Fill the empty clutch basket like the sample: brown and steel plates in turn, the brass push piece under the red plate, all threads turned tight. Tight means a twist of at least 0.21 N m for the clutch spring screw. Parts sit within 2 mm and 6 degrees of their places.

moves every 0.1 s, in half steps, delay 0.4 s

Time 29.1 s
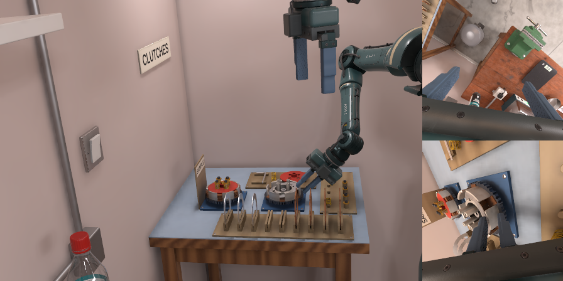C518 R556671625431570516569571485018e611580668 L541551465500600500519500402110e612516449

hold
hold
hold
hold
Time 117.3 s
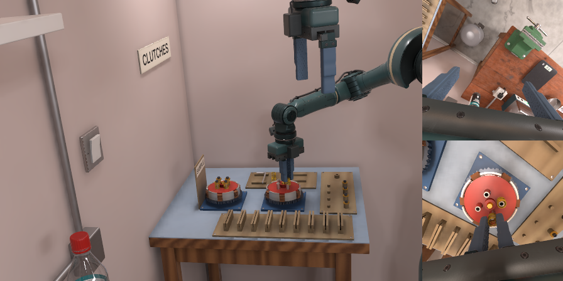C518 R544663624499600501584501554014e610601661 L541551465500600500519500402110e612516449

hold
hold
hold
R498480507
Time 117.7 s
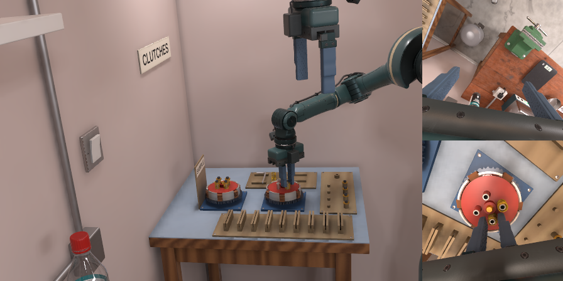C518 R544666624499600501584501554019e610602661 L541551465500600500519500402110e612516449

R496464522500500500507
R490472560
R483492597499500499500
R479514614
R480530612
R482542605
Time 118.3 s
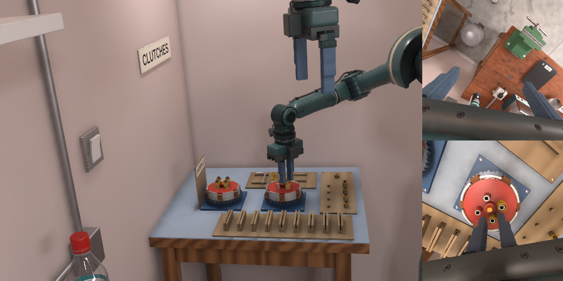C518 R544661628498600501584501555026e611597663 L541551465500600500519500402110e612516449

R484546593
R488540567500500500500
R494528544
R498514518
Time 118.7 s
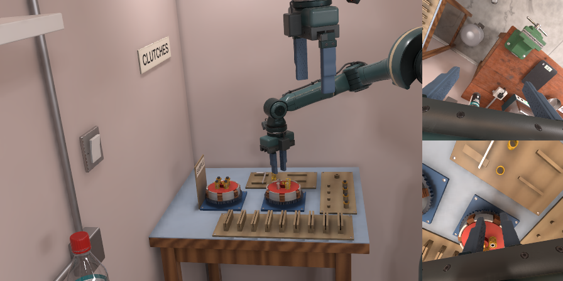C518 R540665652499600500584501554026e612594665 L541551465500600500519500402110e612516449

R500504506
hold
hold
hold
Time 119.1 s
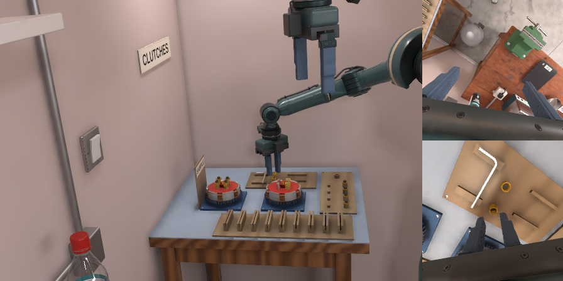C518 R538672665499600500584501554026e611598663 L541551465500600500519500402110e612516449

hold
R499512501
R499524501
R499526499
R500520500
R500514500
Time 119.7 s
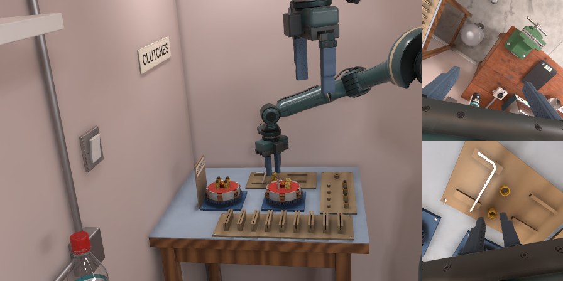C518 R538673666499600500584501554026e610598663 L541551465500600500519500402110e612516449

R500508500499500501474
hold
hold
hold
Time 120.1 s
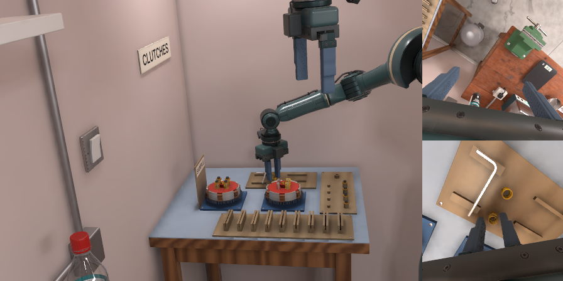C518 R537678666499600500584501554026e610601661 L541551465500600500519500402110e612516449

R500496500
R500480500
R500458494
R498432474
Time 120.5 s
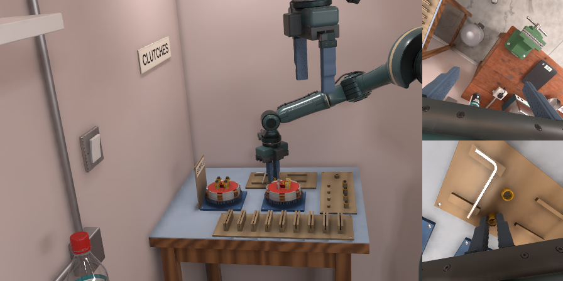C518 R537678666498600500584502554014e610601661 L541551465500600500519500402110e612516449

R497416452
R498424426501500499500
R502442407
R506472400
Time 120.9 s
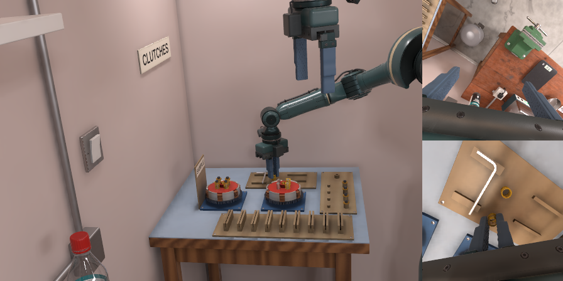C518 R537672665498600500584502554014e611596664 L541551465500600500519499402110e612516449

R508500404
R506512427
R507512454
R504506478
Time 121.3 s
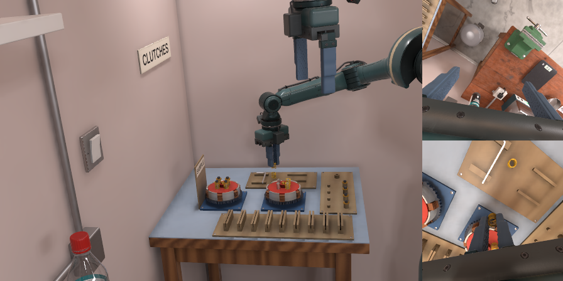C518 R537657647499600501584501554014e610594664 L541551465500600500519499402110e612516449

hold
hold
hold
R500504500
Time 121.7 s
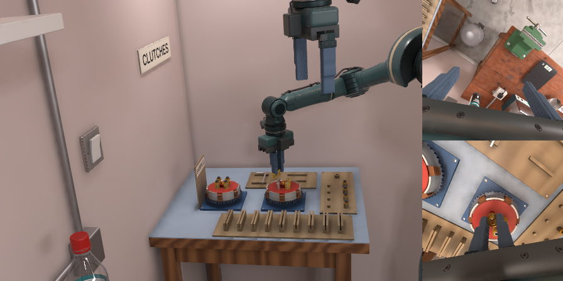C518 R539659633499600500584501554014e609598662 L541551465500600500519499402110e612516449

R500510500
R500518500
R499524501
R499526501
R500522500501500501510
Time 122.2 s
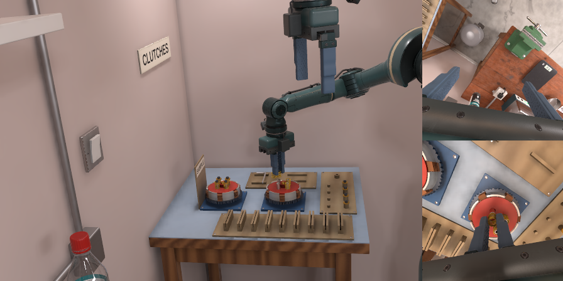C518 R539660633499600500584501554014e608599662 L541551465500600500519500402110e612516449

R500514500501500501505
hold
R500500500
hold
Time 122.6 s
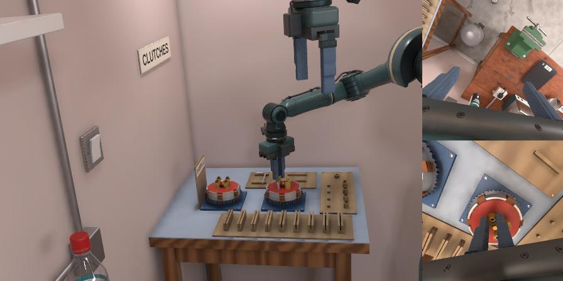C518 R539665633499600500584501554014e609601661 L541551465500600500519500402110e612516449

hold
R500482506500508500500
R499466514500518500507
R500474535500548500500
R500492557499578501500
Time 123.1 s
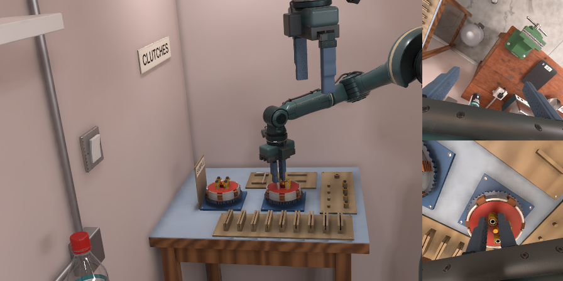C518 R539666633498600501584501554019e609601661 L541551465500600500519500402110e612516449

R501508572499596501500
R500514578499598499500
R499520579500600500500
R499524582500602500500
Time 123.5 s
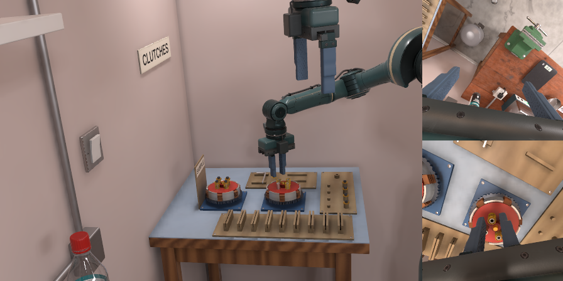C518 R539661640498600500598502522026e611597663 L541551465500600500519500402110e612516449

R499528582500602500500
R500530581500600500500
R499528571500588500500
R498522561501576499500
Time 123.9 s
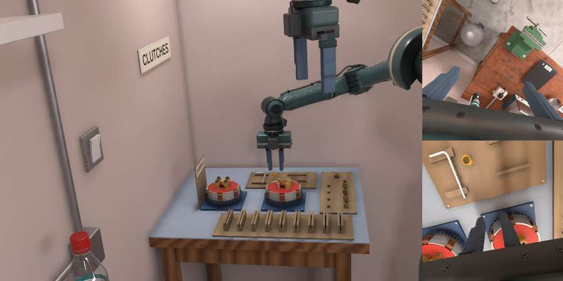C518 R539665658498600500586502449026e613596664 L541551465500600500519500402110e612516449

R499516544501556499500
R501510528501536501500
R499504514501518501500
hold
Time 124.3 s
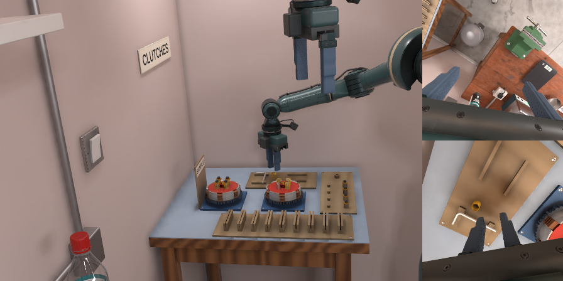C518 R539671674499600500535500406026e612600662 L541551465500600500519500402110e612516449

R500500500
hold
R500502500
R500512500
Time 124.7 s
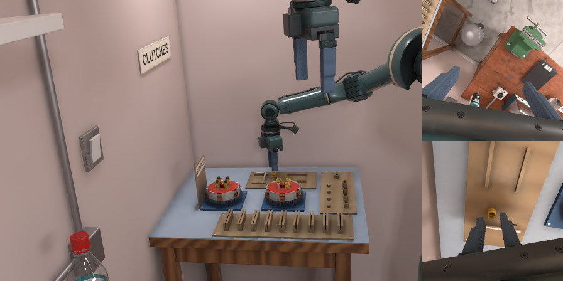C518 R539672678498600500517501402026e611601662 L541551465500600500519500402110e612516449

R500524500
R500526500
R500522500
R500514500
R500506500500500500474
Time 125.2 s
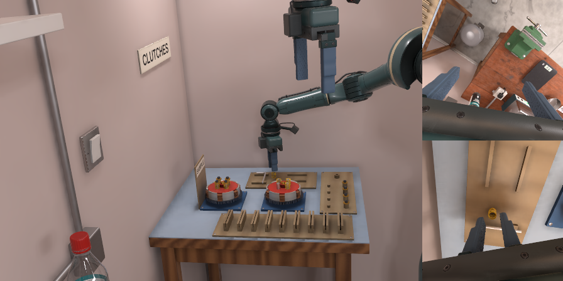C518 R539674678499600501518501402026e611603661 L541551465500600500519500402110e612516449

R500502500
hold
hold
R501498499
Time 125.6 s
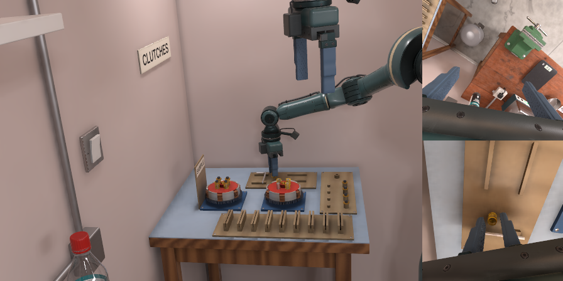C518 R539678678498600500518501402025e610604660 L541551465500600500519500402110e612516449

R502480496
R499460487500498500500
R498444456500492500500
R498438423500486500500
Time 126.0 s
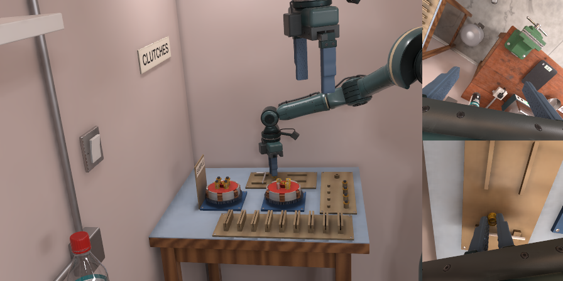C518 R539678678498600500518501402014e610604660 L541551465500600500519500402110e612516449

R499438401500482500500
R498446391499480499500
R496458385499476499500
R496470382500474500500
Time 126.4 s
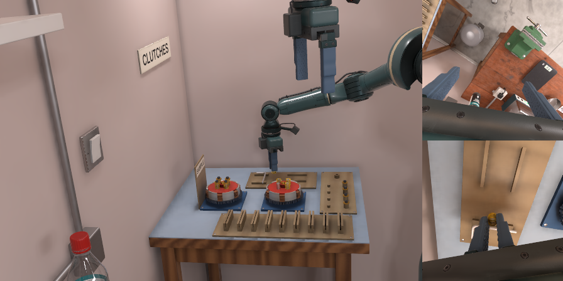C518 R538667668498600501523501403014e613599663 L541551465500600500519499402110e612516449

R497488387500474500500
R496502398500476500500
R498508423499480499500
R498510453499486499500
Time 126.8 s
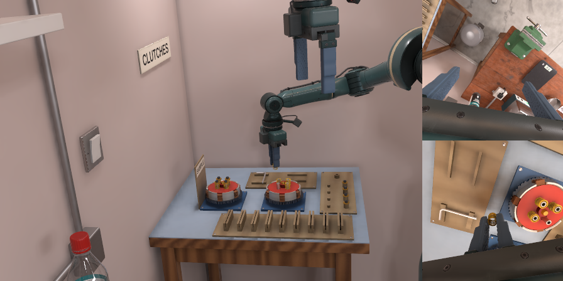C518 R538658647498600501538501407014e611599662 L541551465500600500519499402110e612516449

R498508477
R499504493499498501500
hold
hold
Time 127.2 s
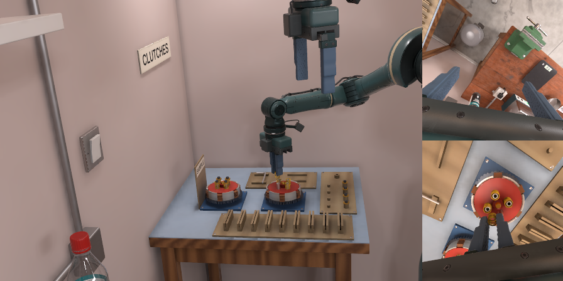C518 R537658627499600501552501415014e606606657 L541551465500600500519499402110e612516449

R501504501
R501510501
R500518500
R500524500
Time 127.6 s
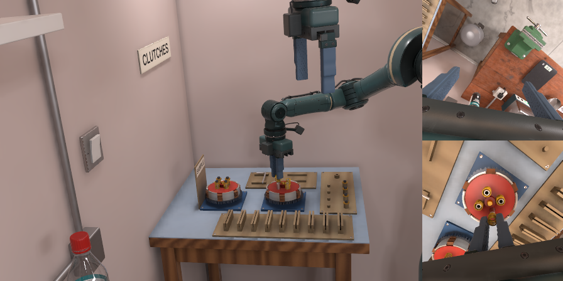C518 R537659625498600500554501416014e606606657 L541551465500600500518500402110e612516449

R500526500
R499522499500500500510
R499514499500500500505
hold
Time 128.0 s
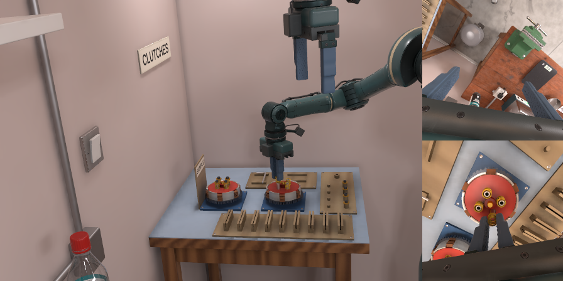C518 R537663626498600500554501416014e607608656 L541551465500600500519500402110e612516449

hold
hold
hold
R501484501
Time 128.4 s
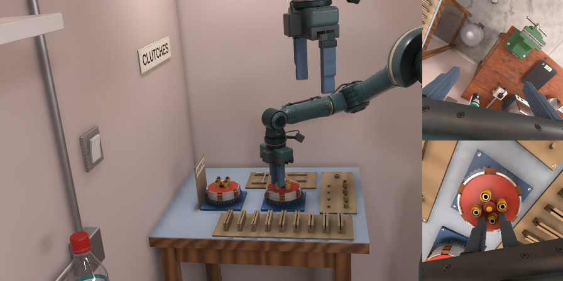C518 R537666625498600500554501416019e607609656 L541551465500600500519500402110e612516449

R501470501
R499478501
hold
R500500500
hold
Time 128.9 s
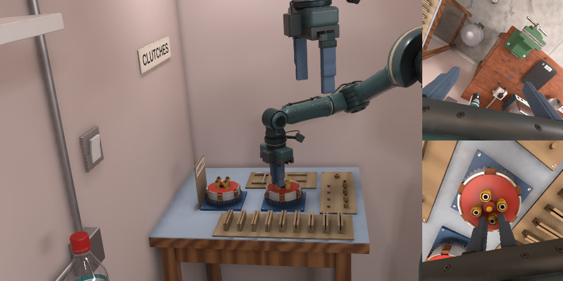C518 R537664626498600500554501416019e607608656 L541551465500600500519500402110e612516449

hold
R499500499e494480508
Re488460516
Re489454518
Re489458515
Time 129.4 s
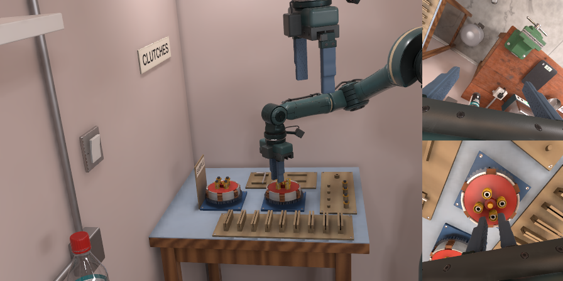C518 R537662626498600500554501416019e607607657 L541551465500600500519500402110e612516449

Re489460512
Re490464509
Re488464508
R501500499e490466507
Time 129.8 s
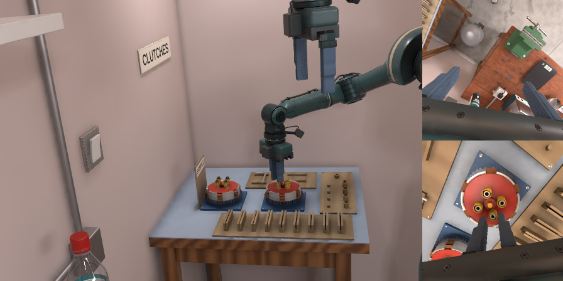C518 R537662626498600500554501416019e604598660 L541551465500600500518500402110e612516448

Re491468505
Re489470502
Re491474502
Re490474501
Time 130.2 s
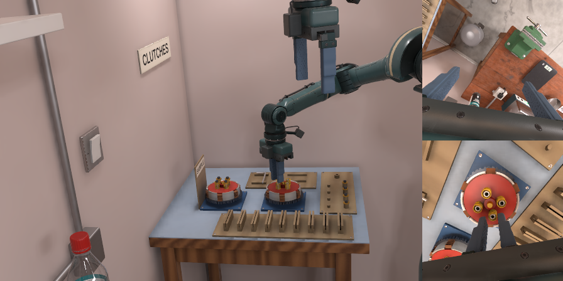C518 R537662626498600500554501416019e602591662 L541551465500600500519500402110e612516449

Re493478501
Re492478500
Re492476500
Re492474500
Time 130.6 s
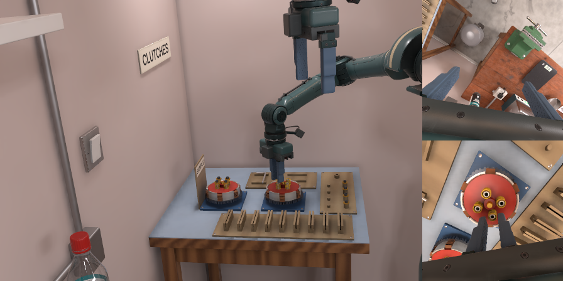C518 R537662625498600500554501416019e599585662 L541551465500600500519500402110e612516448

Re490478498
R500500500e489478497
R501500501e493480498
hold
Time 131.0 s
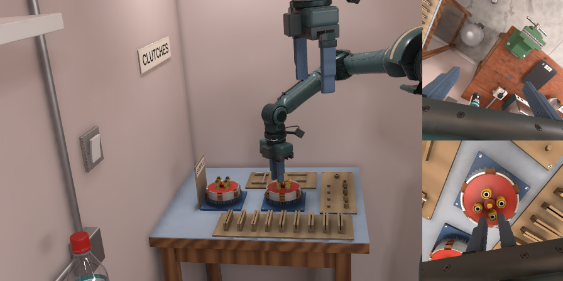C518 R537662625498600500554501416019e597579662 L541551465500600500519500402110e612516448

hold
hold
R520494492501498499500
R546488482
